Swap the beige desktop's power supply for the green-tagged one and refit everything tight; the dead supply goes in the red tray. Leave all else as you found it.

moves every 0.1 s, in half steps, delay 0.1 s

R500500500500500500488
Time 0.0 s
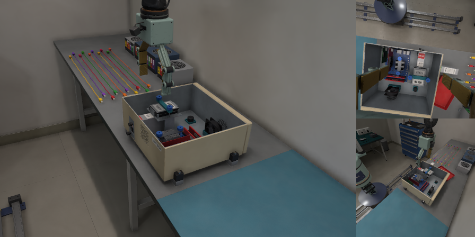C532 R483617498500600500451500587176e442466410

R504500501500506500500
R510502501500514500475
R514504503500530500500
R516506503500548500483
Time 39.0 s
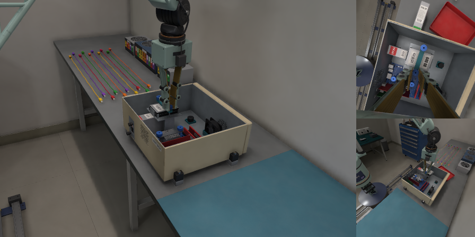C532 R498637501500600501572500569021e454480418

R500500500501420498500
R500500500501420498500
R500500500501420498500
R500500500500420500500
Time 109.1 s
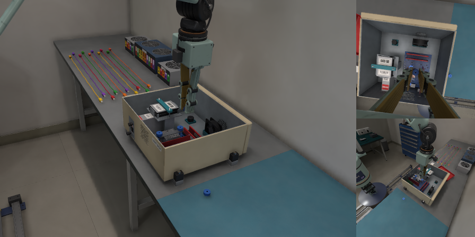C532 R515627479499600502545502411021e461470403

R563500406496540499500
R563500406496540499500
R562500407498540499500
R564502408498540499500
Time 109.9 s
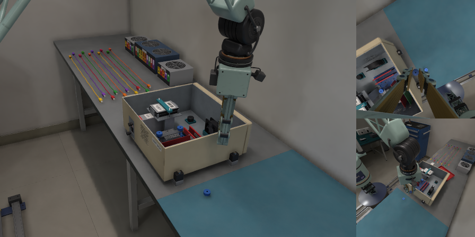C532 R542632439499600501482501402021e477465382

R523604472497544497500
R508610488499532497500
R501610498499522497500
R499604502501514498500
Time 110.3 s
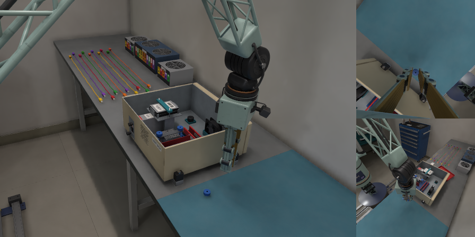C532 R546654433499600500454499411021e488476385

R499584504
R499560502501502498500
R498536499
R498522499
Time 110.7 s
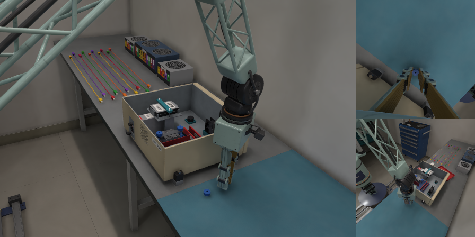C532 R546670433499600500449500414021e495487391

R499510502
R499504502
hold
hold
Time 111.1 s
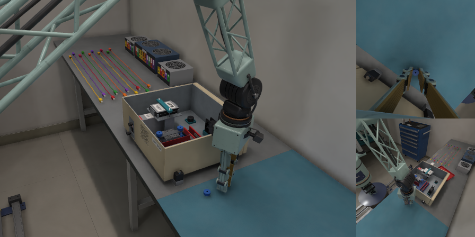C532 R546672433500600500449500414021e496489392

R500500500
hold
hold
hold
R500500500500500500514
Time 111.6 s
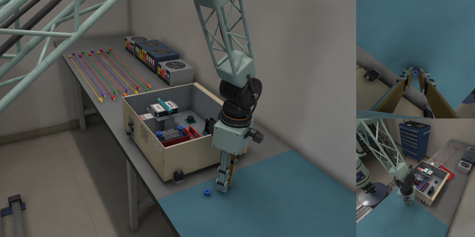C532 R546672433500600500449500414021e495488392

hold
hold
hold
hold
hold
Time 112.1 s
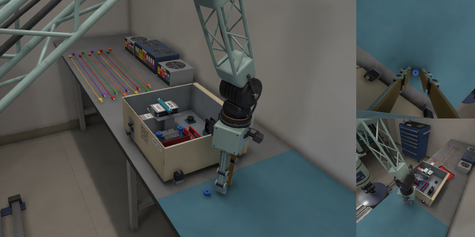C532 R545672433500600500449500414036e495488392

R499496502
R501486503
R501466503500500500506
R500436500500502500500
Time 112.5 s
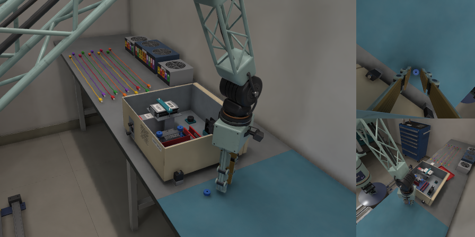C532 R546668434500600500449500414036e494486391

R498412499500502500513
R500396500500504500500
R499392504500510500509
R491392514499514502500
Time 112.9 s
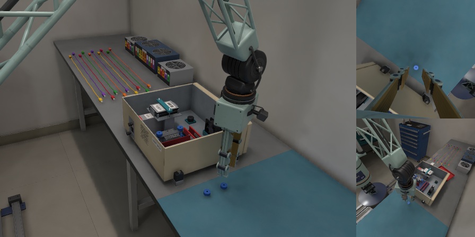C532 R546650434501600501447501415052e488476386

R479400531499516502512
R462422554497520501500
R447446572497520501510
R440472587499518502500
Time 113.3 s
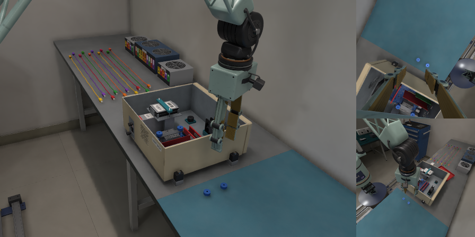C532 R540630442501600501436501423072e477466382

R438492593499516502508
R436502596499516502500
R435502594501516503507
R436500592502514501500
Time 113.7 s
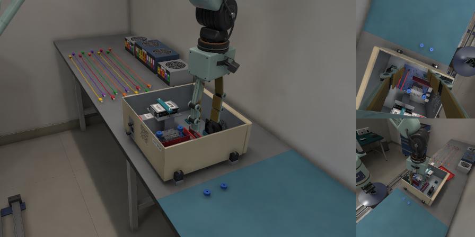C532 R526628462501600499427500432088e468467393

R436502592502514501508
R435504594504514501500
R436502592504516501507
R434498591504516501500
